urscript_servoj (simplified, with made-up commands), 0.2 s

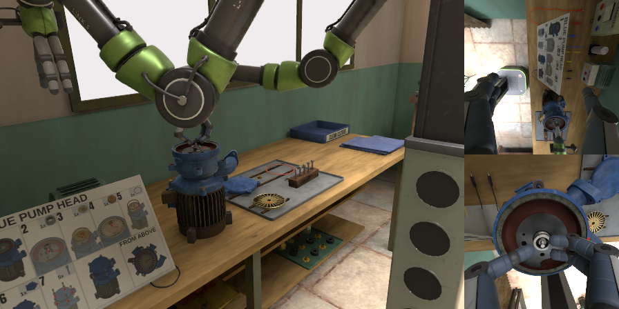R joints -28 29 68 34 -81 115, 571 106 302, 0 -4 -100, 5 -100 4, 20, tips 0 -19 129, 12 19 130, -12 19 131. L joints 42 25 117 30 -110 152, 474 510 538, 0 0 -100, 100 -7 0, 126, tips 0 75 145, 12 -74 147, -12 -74 147. Torso joints 824. Base. Camera -261 699 592, 71 -64 -31, -68 -73 -4
right: servoj([-0.4942, 0.4996, 1.1953, 0.5918, -1.4059, 2.0025])
right: rq_move(214)
right: set_thumb([0.000, -0.019, 0.129])
right: set_index([0.012, 0.019, 0.130])
right: set_middle([-0.012, 0.019, 0.131])
left: servoj([0.7406, 0.4449, 2.0474, 0.5209, -1.9168, 2.6561])
left: rq_move(0)
left: set_thumb([0.000, 0.075, 0.145])
left: set_index([0.012, -0.074, 0.147])
left: set_middle([-0.012, -0.074, 0.147])
set_torso([0.824])
set_base([0.000, 0.000, 0.0000])

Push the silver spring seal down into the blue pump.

right: servoj([-0.5005, 0.5073, 1.1832, 0.5736, -1.4053, 2.0183])
right: rq_move(232)
right: set_thumb([0.000, -0.014, 0.129])
right: set_index([0.012, 0.014, 0.131])
right: set_middle([-0.012, 0.014, 0.131])
set_base([0.000, 0.000, -0.0001])
